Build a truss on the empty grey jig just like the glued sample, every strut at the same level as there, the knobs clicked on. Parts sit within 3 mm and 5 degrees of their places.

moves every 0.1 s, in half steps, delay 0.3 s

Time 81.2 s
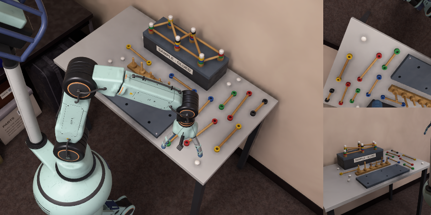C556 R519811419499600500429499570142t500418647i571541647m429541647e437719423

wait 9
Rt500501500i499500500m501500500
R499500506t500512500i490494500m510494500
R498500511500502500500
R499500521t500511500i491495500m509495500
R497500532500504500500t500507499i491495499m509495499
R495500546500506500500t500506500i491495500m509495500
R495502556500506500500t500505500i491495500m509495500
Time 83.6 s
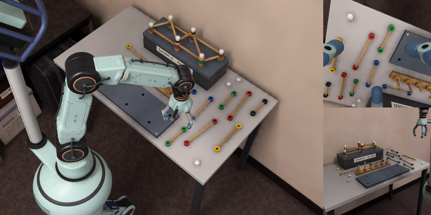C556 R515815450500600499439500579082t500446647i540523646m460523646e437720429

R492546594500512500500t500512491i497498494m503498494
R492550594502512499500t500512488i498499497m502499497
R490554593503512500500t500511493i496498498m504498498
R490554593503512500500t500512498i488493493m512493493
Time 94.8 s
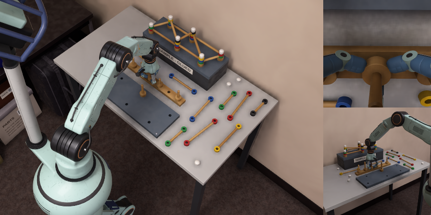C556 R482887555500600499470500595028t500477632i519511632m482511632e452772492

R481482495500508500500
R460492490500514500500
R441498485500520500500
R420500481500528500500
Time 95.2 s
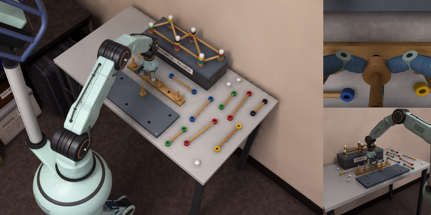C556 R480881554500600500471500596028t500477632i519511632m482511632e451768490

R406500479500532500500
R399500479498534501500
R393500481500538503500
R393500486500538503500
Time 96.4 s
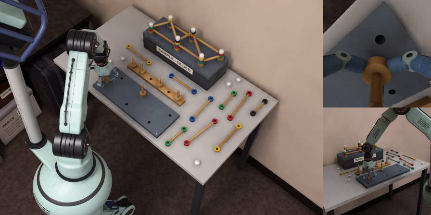C556 R422880545500600500540500592028t500477632i519511632m482511632e424751489

R498508501
R500504500
hold
hold
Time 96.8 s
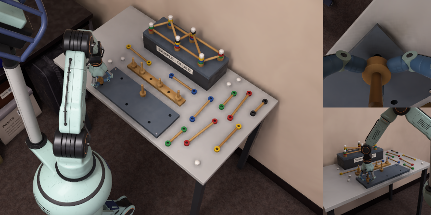C556 R416882545500600500546500589028t500477632i519511632m482511632e420752490

hold
R501502502498500501500
R502504503497500502500
R502506503497500502500
R501510502
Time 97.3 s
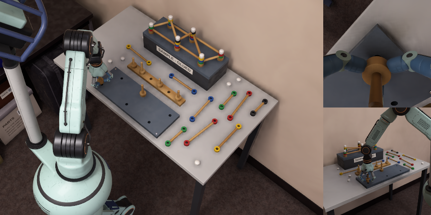C556 R416882545500600500546500589028t500477632i519511632m482511632e420752490

R500512497
R500512497
R500510500
R500510500
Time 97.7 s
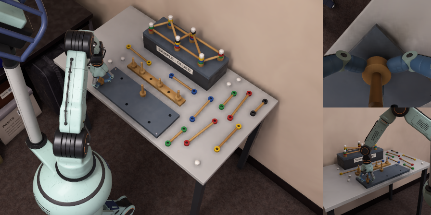C556 R417884545498600498546502589028t500477632i519511632m482511632e421754491

R500510500
R500512500
R500510500
hold
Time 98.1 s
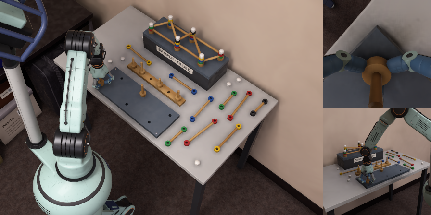C556 R417886545498600498546503589028t500477632i519511632m482511632e421755492

hold
Rt500511494i484490489m516490489
R500500500t500502499i497498499m503498499
R500498500t500498500i501501500m499501500
Rt500496500i503502500m497502500
R500490500t500492501i507504500m493504500
R501476502t500491502i508505500m492505500
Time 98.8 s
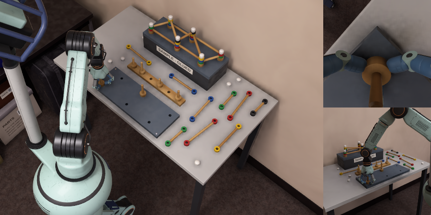C556 R417887545498600498546502589028t500477632i519511632m481511633e421756493

R510452503t500495500i506503500m494503500
R521432504t500499500i502501500
R540426510
R558432516
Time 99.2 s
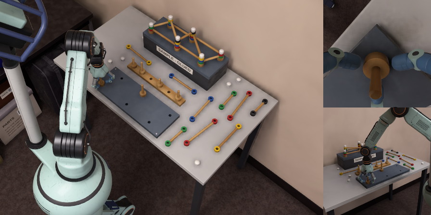C556 R417884545498600498546502589045t500468633i526515633m475515633e421754492

R575454529
R586476537
R588492549500500497500
R585498559
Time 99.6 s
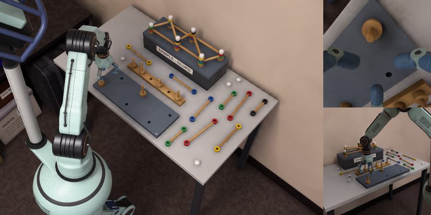C556 R427868549498600499546502589046t500469633i527515633m473515633e424747486

R577500567
R569502573503500498500
R554514567
R541528557
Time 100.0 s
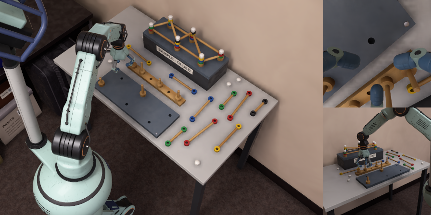C556 R446866560499600498546502589046t500469633i527515633m473515633e432754489

R526552541
R514570525
R505572514
R501560504
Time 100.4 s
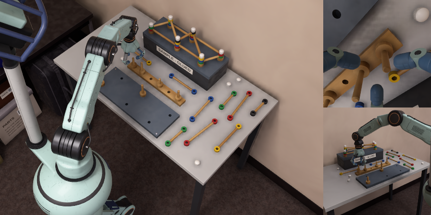C556 R457871574499600499546501589046t500469633i527515633m473515633e437770497

R500542500
R499526498
R500512500
R500504500
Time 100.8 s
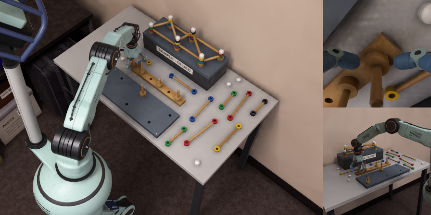C556 R458885577499600499546501589046t500469633i527515633m473515633e439782502

hold
hold
R500502500t500505500i495497500m505497500
R500506500t500511500i490494500m511494500
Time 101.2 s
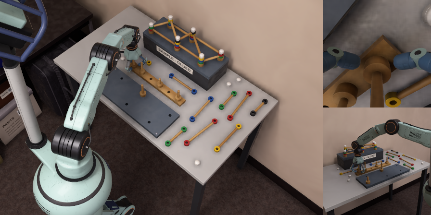C556 R458887577500600500546500589046t500469633i527515633m473515633e439784502

Ri490494500
Rt500503498i497498498m503498498
Rt500508495i490494492m510494492
Rt500515490i481489484m519489484
R500498500t500519488i477487480m523487480
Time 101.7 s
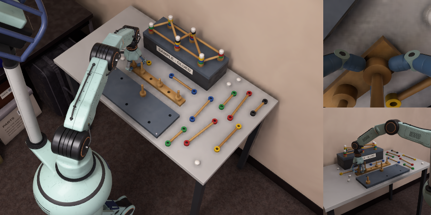C556 R458888577500600500546500589030t500477633i520511633m480511633e439785503

R500488500i477487482m523487482
R499476498
R499462498
R495452496
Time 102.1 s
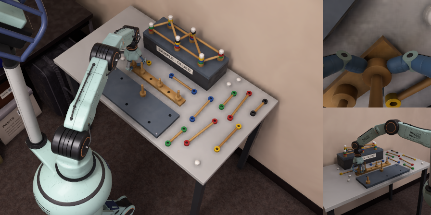C556 R458888577500600500546500589028t500478631i519511631m481511631e439784503

R482462489
R469480479
R458492464
R450498450
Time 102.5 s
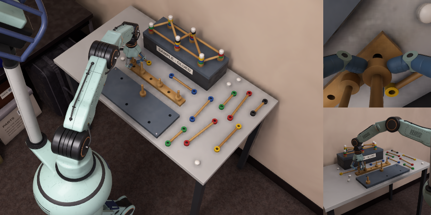C556 R457880576500600500546500589028t500478632i519511631m481511631e438779501

R454500440
R461502436
R474508447
R484516459
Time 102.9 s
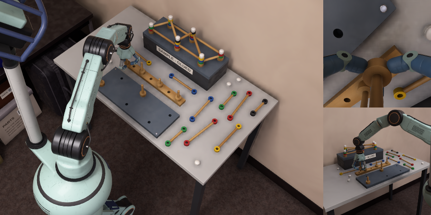C556 R449878569500600500546500589028t500478632i519511631m481511631e435767497

R493520475
R497518490
R500510497
R500504500
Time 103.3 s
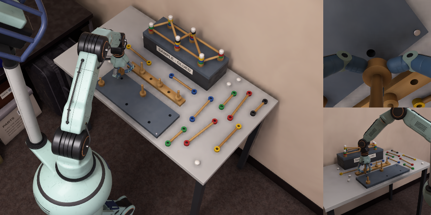C556 R443880557500600500546500589028t500478632i519511631m481511631e433759493

hold
hold
R500500500
R500502500497500502500
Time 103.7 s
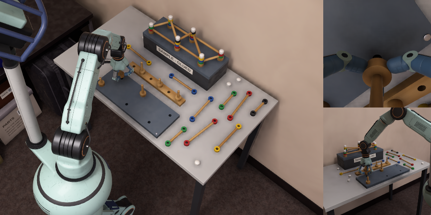C556 R442882555500600500546500589028t500478632i519511631m481511631e433759493

R500506500494500502500
R500510500
R500510500
R500510500
R500510500
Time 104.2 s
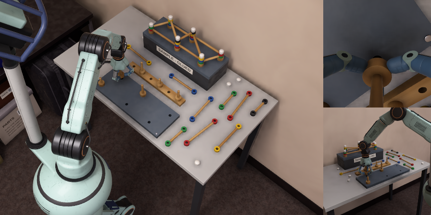C556 R442883555499600497546503589028t500478632i519511631m481511631e433761494

R501512502
R500512500
R500510500
R500510500
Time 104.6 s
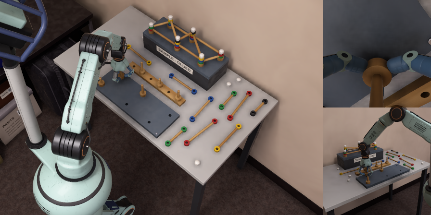C556 R442885555499600497546503589028t500478632i519511631m481511631e433762495

R500508500
R500506500
hold
hold
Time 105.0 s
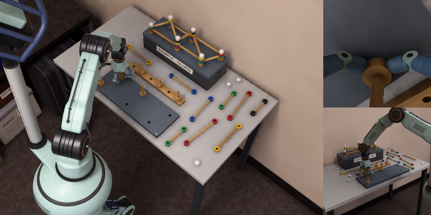C556 R442888555499600497546503589028t500478632i519511631m481511631e433764496

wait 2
R500500500t500509494i487493492m513493492
Rt500499500i499500500m501500500
Rt500498500i502501500m498501500
R500498500t500496500i504502500m496502500
R500490500t500492501i507504500m493504500
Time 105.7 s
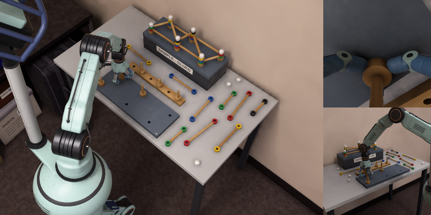C556 R442888555499600497546503589028t500478632i519511631m481511631e433764496

R500476500t500492501i507504501m493504501
R502452499t500495501i504503501m496502501
R506432498
R521424494
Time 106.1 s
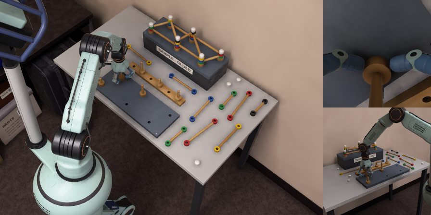C556 R442886555499600497546503589039t500472632i524514631m476514632e433764495

R538430491500500500500
R555454493
R570476499502500499500
R576500517
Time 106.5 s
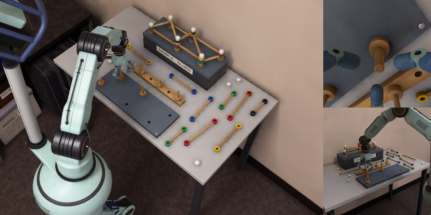C556 R445872554499600498546503589046t500469633i526516632m473515632e433756490

R573524533
R560552542502500499500
R544570544
R528572534
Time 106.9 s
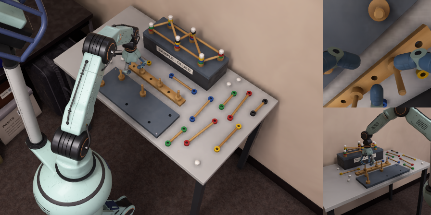C556 R461868557499600499546502589046t500469633i526516632m473515632e439755488

R515562523
R506542511
R501526504
R500512500
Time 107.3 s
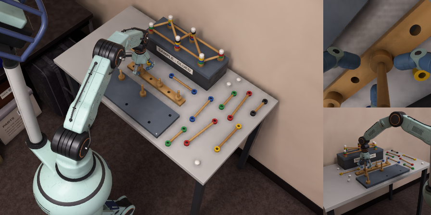C556 R469883565499600499546502589046t500469633i526516632m473515632e445772496

hold
hold
hold
R498504501t500510500i490494500m510494500
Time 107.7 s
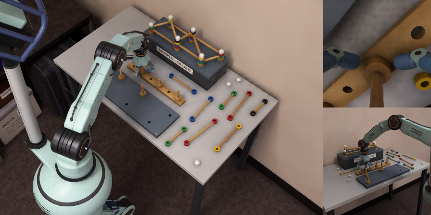C556 R470887566499600499546501589046t500469633i526516632m473515632e446777498

R497506500502500499500
Rt500511500i491494500m510495500
R500500500t500504497i495497496m506497496
Rt500511492i486492488m515492488
Rt500517487i478487480m523487479
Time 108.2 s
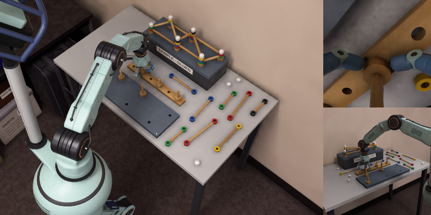C556 R469888566500600500546500589032t500476633i521512633m479512633e446777498

Rt500518488i477487481m523487480
R500496500
R500490500
R500480500
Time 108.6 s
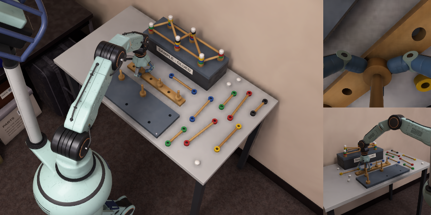C556 R469888566500600500546500589028t500478632i519511631m481511631e446777498

R499470498
R492464493
R486460485
R475464471
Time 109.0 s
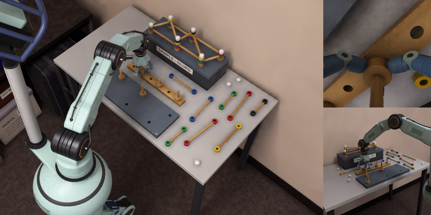C556 R470886566500600500546500589028t500478632i519511631m481511631e446776497

R463470455
R454476437
R449480423
R453486415498500501500
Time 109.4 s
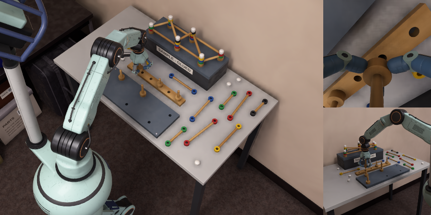C556 R466878562500600500546500589028t500478632i519511631m481511631e443767493

R460490408
R469496403
R476500403
R484506407
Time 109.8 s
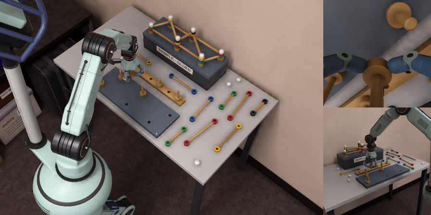C556 R456873546500600501546499589028t500478632i519511631m481511631e439751484

R493514418
R499530436
R501544452
R501536474
